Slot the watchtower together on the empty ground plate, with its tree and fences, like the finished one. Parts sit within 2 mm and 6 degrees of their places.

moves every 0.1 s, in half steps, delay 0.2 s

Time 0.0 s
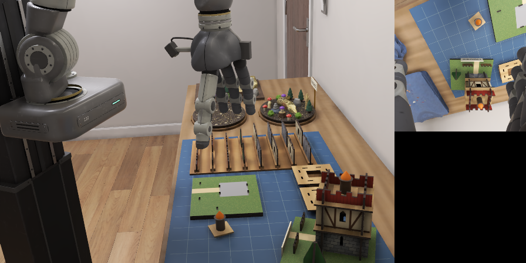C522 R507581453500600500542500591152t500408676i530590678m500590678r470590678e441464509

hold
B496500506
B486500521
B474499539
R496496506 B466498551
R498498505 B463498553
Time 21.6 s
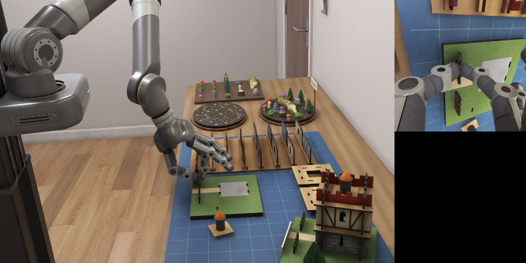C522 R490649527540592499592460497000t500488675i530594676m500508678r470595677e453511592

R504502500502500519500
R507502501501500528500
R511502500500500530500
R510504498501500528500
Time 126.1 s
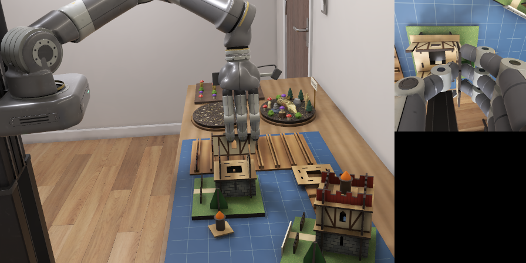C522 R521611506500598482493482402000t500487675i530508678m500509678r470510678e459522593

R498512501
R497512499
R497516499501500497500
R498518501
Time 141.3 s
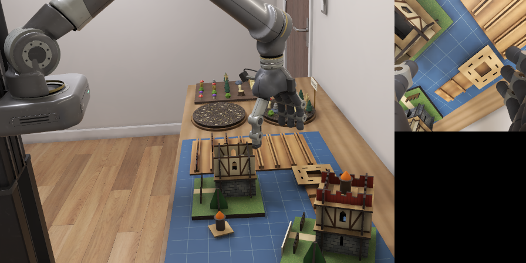C522 R545619525503600504574495567126t500424676i530573678m500573678r470573679e466502564

R542520501497526499500
R542520501497526499500
R540522502500526500500
R539522500500526500500
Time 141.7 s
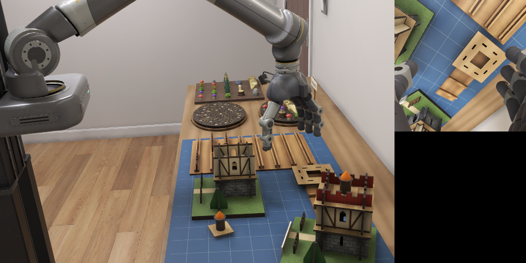C522 R555623526503600502586496551126t500424676i530573678m500573678r470573679e472512565

R537526499500526500500
R535528500500526500500
R533532501500526500500
R530534500500526500500e515552495
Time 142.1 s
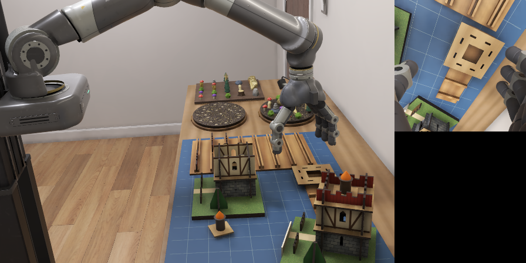C522 R563629526502600501595498532126t500424676i530573678m500573678r470573679e478523564

R524538500500526500500
R521540502500526500500
R515536500499524498500
R509532500499518498500
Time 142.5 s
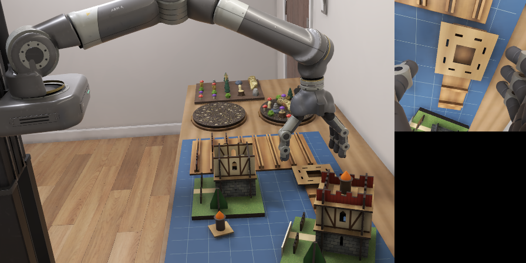C522 R570637526501600501599499511126t500424676i530573678m500573678r470573678e482534562

R504524500500512500500
R502516499500508500500
R500510500
R501506502
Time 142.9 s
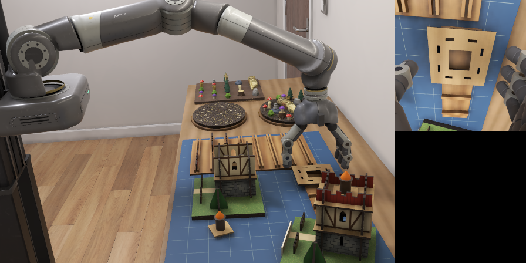C522 R572643526501600500600499498126t500424676i530573678m500573678r470573678e484541560

hold
hold
hold
hold
hold
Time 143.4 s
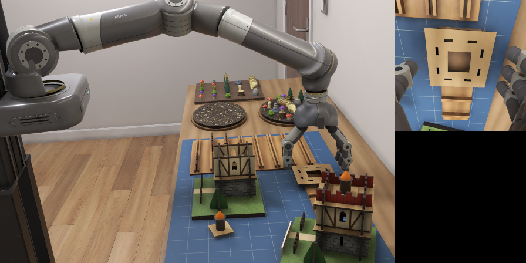C522 R572645526501600500600499498126t500424676i530573678m500573678r470573678e484542560

R497514499t500503500i500498500m500497500r500497500
R497526497t500506501m500498500r500498500
R497532499t500503500i500498500m500498500
R500528500t500506501i500497500m500498500r500498500
R499520498t500513501i500493501m500493501r500494501
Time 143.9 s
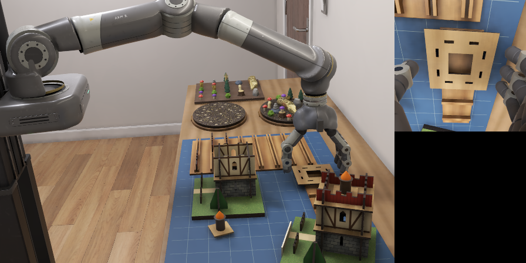C522 R571648526501600500600499498122t500426676i530572678m500572678r470571678e484544560

R499510498t500501500i500499500m500498500r500499500
R500504500t500496500i500501500m500501500
Rt500493499
hold
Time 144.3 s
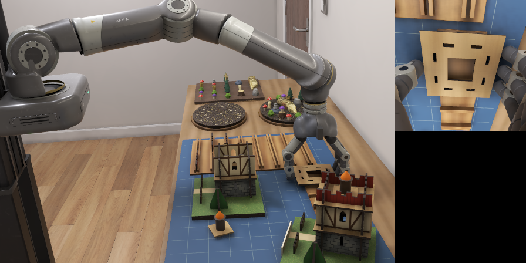C522 R571652526501600500600499498110t500434677i530567679m500567679r470568679e485546559

hold
Rt500507500i500496500m500496500r500496500
Rt500507500
Ri500496500m500496500
Rt500502500i500496500m500496500r500496500
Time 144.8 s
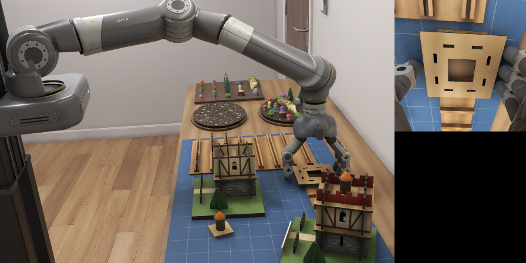C522 R571652526501600500600499498115t500430676i530568678m500569678r470568678e485547559

Ri500496500m500496500r500496500
Rt500498500i500495500m500496500
Rt500497500i500501500m500495500r500496500
Ri500501500r500501500
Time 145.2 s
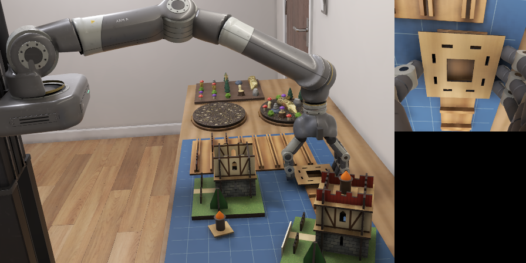C522 R571652526501600500600499498108t500433676i530564678m500564678r470564678e485547559

Rt500501500i500500499m500501500r500501500
Rt500508500i500496500m500499500r500498500
Rt500515500i500493500m500496500r500494500
Rt500518500i500491501m500491500r500492500
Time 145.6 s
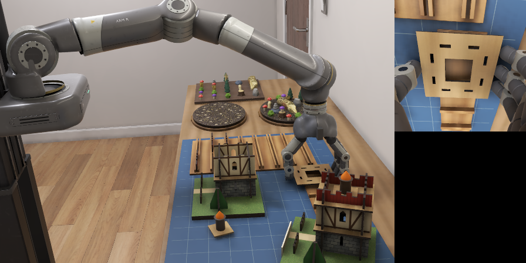C522 R571652526501600500600499498108t500430676i530564678m500562678r470564678e485547559

R500490500r500492500
R500474500t500516500i500490500m500489500r500490500
R497452499i500490500e492474512
R493432499
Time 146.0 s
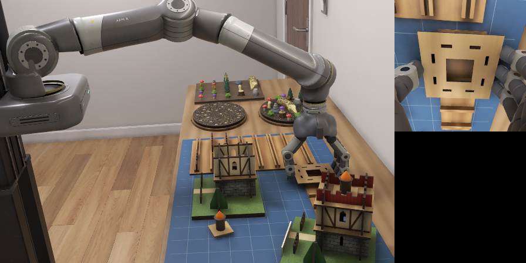C522 R571652526501600500600499498105t500434676i530562678m500562678r470563678e485546559

R484420498r500492500
R469414494496500502500
R452418490494502501500
R437428491492502501500e460434548
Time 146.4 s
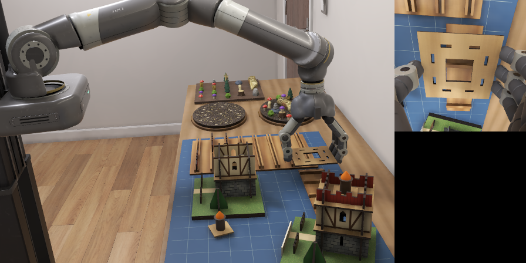C522 R569636525502600500600498498105t500434676i530562678m500562678r470562678e482537562

R425442489491500504500e455442551
R417454486489500505500e452446550
R410466485489500505500e449450549
R406476485489500505500e448456545
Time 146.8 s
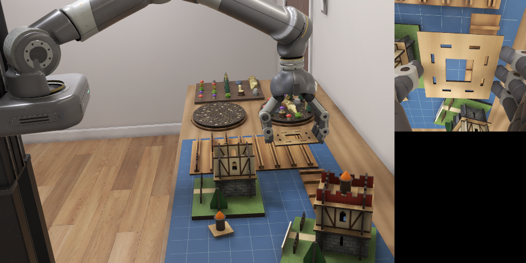C522 R557622524502600495600498497104t500434676i530562678m500562678r470562678e473521572

R405486483488502503500e449462542
R405492483490502502500e450468540
R410500485491500504500
R422506486491500504500
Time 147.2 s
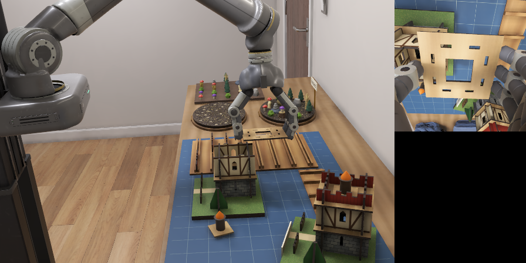C522 R536616520501599487600499497104t500434676i530562678m500562678r470562678e461510582

R441510491493500503500
R463512495495500502500
R479512496
R492512497
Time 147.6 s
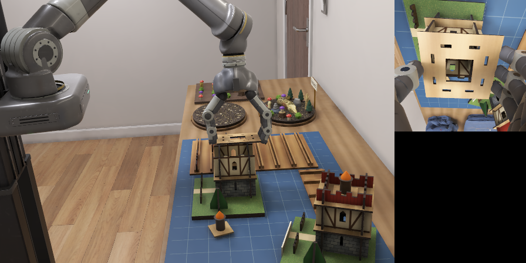C522 R518617517500598481600500497104t500434676i530562678m500562678r470562678e453505588

hold
hold
R500500500
hold
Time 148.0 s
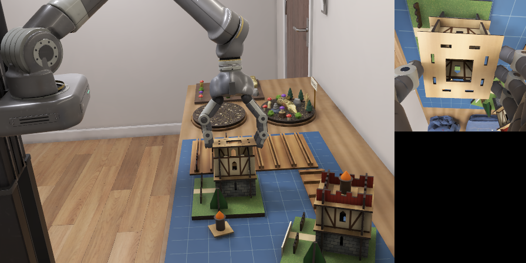C522 R517619516499598480600500497104t500434676i530562678m500562678r470562678e452505589

hold
R498506501
R496512502500502500500
R497510499
R500504496
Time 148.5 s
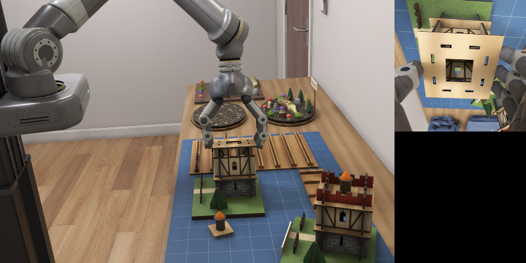C522 R516620516499598480600500496104t500434676i530562678m500562678r470562678e452506589

R499502494502500499500
R500502496505500498500e507496490
R500504496513500499500
R499508494520500500500
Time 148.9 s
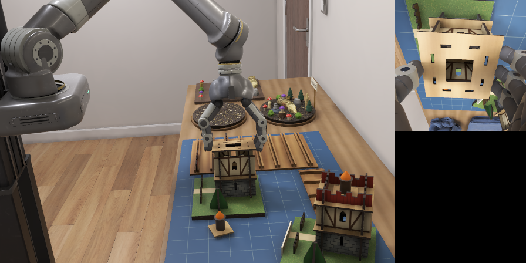C522 R516621516499598481600500496104t500434676i530562678m500562678r470562678e453506588

R499508494522500499500
R500506496521500497500
R500504500513500499500
R501502502
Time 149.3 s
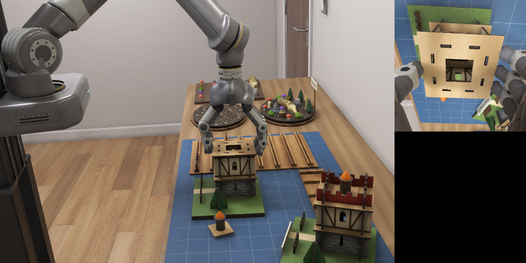C522 R516623515500600495600500496104t500434676i530562678m500562678r470562678e457502580

R500502504503500501500
hold
R501500502
hold
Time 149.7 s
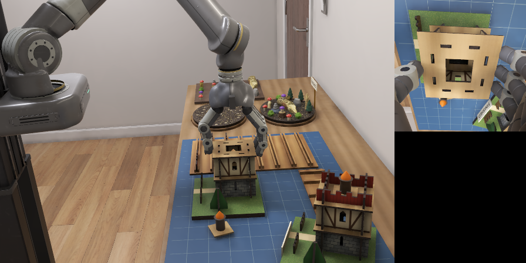C522 R516624515500600499600500496104t500434676i530561678m500561678r470562678e459500576

R500502500502500499500
hold
R498502496
R500502496
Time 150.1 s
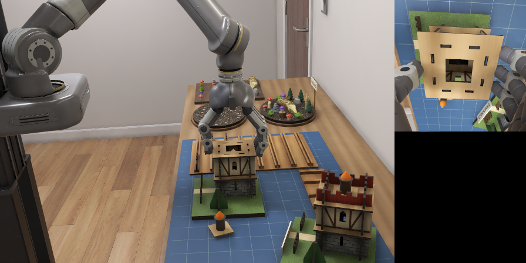C522 R516624515500600500600500496104t500434676i530561678m500561678r470562678e459500575

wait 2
Rt500516501i500494500m500491501r500495500
Rt500509503i500503501m500497502r500500501
Rt500495504i500524500m500503503r500525499
Rt500481502i500548490m500519502r500548490
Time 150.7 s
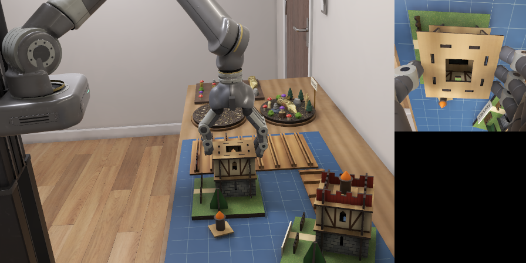C522 R516624515500600501600500496105t500433676i530562678m500562678r470562678e459500574

Rt500475499i500549485m500522500r500550485
Rt500479497i500539480r500540480
Rt500491498m500513497
Rt500496499i500511491r500511491
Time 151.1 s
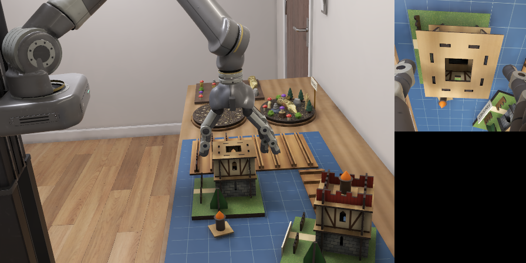C522 R516624515500600500600500496142t500415678i530609669m500581680r470609668e460500574

Rt500497499m500505499
Rt500502499m500496500
R498494501t500511499m500488500
R498488501
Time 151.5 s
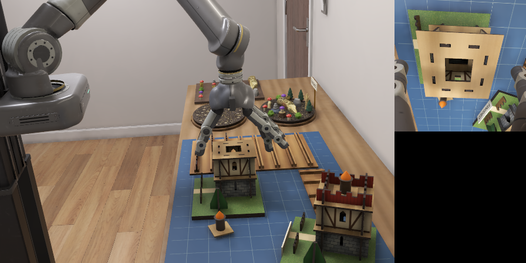C522 R516624515500600500600500496152t500409676i530623658m500590678r470624657e460500574

R500478500t500510499m500490499
R500472500502500499500t500508500m500489500
R500472509t500508500m500488500e484488507
R498476516t500507500m500488500
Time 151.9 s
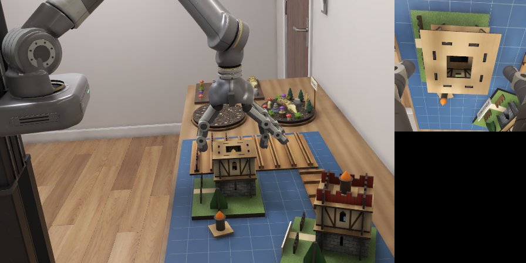C522 R516620515500600501600500496131t500421676i530624657m500576678r470625657e458499574

R499482529499500498500t500507500m500488500
R500488530t500507500m500488500
R497494534t500507500m500488500
R497496534500498500500t500508500m500488500
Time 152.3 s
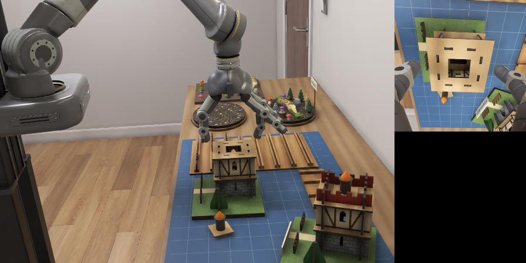C522 R516616520502600501600498496109t500429676i530624657m500561678r470625657e454496577

R497498534t500509500m500488500
R498500536499500498500t500510500m500488500
R500502535t500510500m500488500
R500504535t500510500m500488500
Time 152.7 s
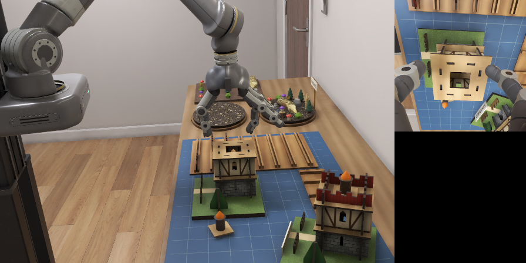C522 R515615527502600500600498496087t500437676i530624657m500547678r470625657e450495580

R497506534t500509500m500488500e486506522
R497506532501500497500t500510500m500488500e486506522
R497506534t500511500m500490500
R499508533t500512500m500495500
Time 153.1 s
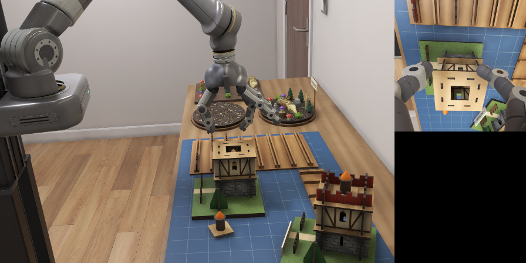C522 R515616535503600500600497496062t500447676i530624657m500533678r470625657e446495585

R498512531t500512500m500496500
R498512531499498498500t500513500
R497512534t500513500
R497514532t500502499m500498499
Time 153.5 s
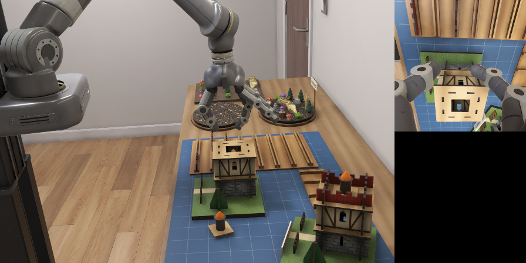C522 R515618542504600500600496496042t500460676i530624657m500526678r470625657e443496589

R498518531t500504499i500498502m500493498r500497502
R499518529501500497500t500505500i500501500m500501500r500500501
R499520527t500506499i500499501m500495499r500499501e491514519
R499522527t500510497i500494505m500489496r500496504
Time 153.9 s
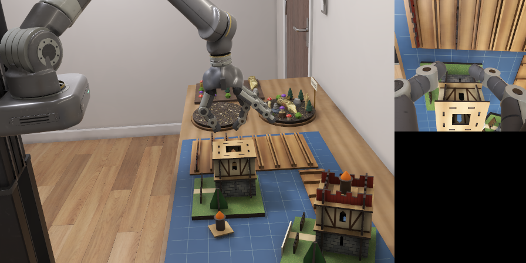C522 R514622549505600500600495497031t500467676i530624658m500521677r470623658e441498592

R501524526499500498500t500503500i500500499m500502501r500501499
R499524522i500505496
R497526519i500509492m500509503
R499528518
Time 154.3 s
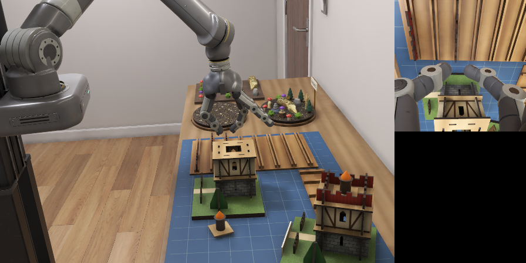C522 R514627555506600500600494497020t500475675i530618663m500518676r470622659e440501596

R499532513501500497500i500504496
R499532512
R499532507
R500534504499498498500i500504496e508522509
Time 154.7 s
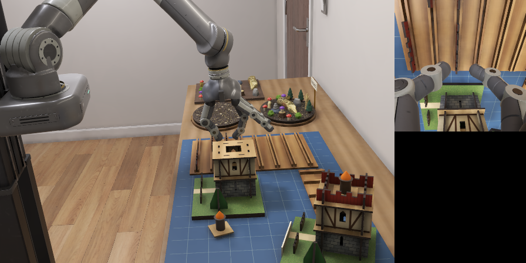C522 R514632558507600500600493497027t500473676i530623658m500524678r470625657e440505599

R501530502i500503497e507522510
R498524501
R497518499
R499512498
